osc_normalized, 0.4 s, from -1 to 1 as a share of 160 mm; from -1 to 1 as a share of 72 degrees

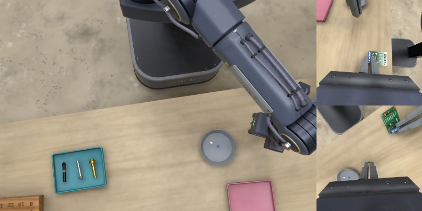R 571 81 53, -7 5 -100, 43 90 1, 5. L 523 220 22, 0 -56 -83, -100 1 0, 7. Camera 592 -191 777, -17 3 -99, 15 99 1

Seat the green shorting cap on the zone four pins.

[-0.170, 0.384, -0.013, 0.266, 0.247, -0.504, 0.99, 0.000, 0.001, 0.000, 0.000, 0.000, 0.000, 1.00]
